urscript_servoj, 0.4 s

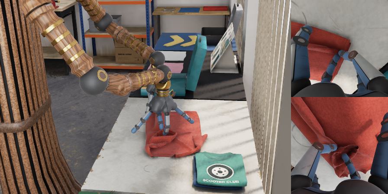R joints 18 34 -84 77 34 -83 127, 557 63 44, 0 0 -100, 40 -92 0, 30, tips 0 -25 179, 146 0 157, 0 25 179, -146 0 157. L joints 78 46 -120 96 41 -73 13, 508 321 32, 0 0 -100, -91 43 0, 0, tips 0 9 180, 116 0 177, 0 -10 179, -116 0 177. Torso joints 609. Base. Camera 716 -1584 911, -13 91 -39, 99 13 -3
servoj([0.3054, 0.5847, -1.4587, 1.3404, 0.5866, -1.4412, 2.2080]) # right
rq_move(216) # right
set_thumb([0.000, -0.025, 0.179]) # right
set_index([0.146, 0.000, 0.157]) # right
set_middle([0.000, 0.025, 0.179]) # right
set_ring([-0.146, 0.000, 0.157]) # right
servoj([1.3551, 0.8095, -2.0858, 1.6744, 0.7136, -1.2797, 0.2225]) # left
rq_move(255) # left
set_thumb([0.000, 0.009, 0.180]) # left
set_index([0.116, 0.000, 0.177]) # left
set_middle([0.000, -0.010, 0.179]) # left
set_ring([-0.116, 0.000, 0.177]) # left
set_torso([0.609])
set_base([0.000, 0.000, 0.0000])

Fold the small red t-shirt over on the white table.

servoj([0.2948, 0.5788, -1.4539, 1.3141, 0.5809, -1.4176, 2.2000]) # right
set_middle([0.000, 0.025, 0.178]) # right
set_thumb([0.000, -0.025, 0.155]) # left
set_middle([0.000, 0.035, 0.141]) # left
set_base([0.000, 0.000, 0.0002])
